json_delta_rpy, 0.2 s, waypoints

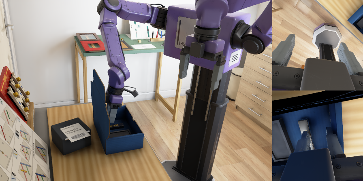R 503 -146 55, 16 -8 -98, -46 -89 0, 36. L 528 258 382, 0 0 -100, 0 -100 0, 94. Camera 1179 592 677, -68 -59 -44, -68 73 5

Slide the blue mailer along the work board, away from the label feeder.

{"right": {"position": {"x": -23.2, "y": -48.8, "z": 0.0}, "rotation": {"roll": 1.9, "pitch": 3.8, "yaw": 0.0}}, "left": {"position": {"x": -0.6, "y": -1.0, "z": 0.3}, "rotation": {"roll": 0.1, "pitch": 0.0, "yaw": 0.0}}}
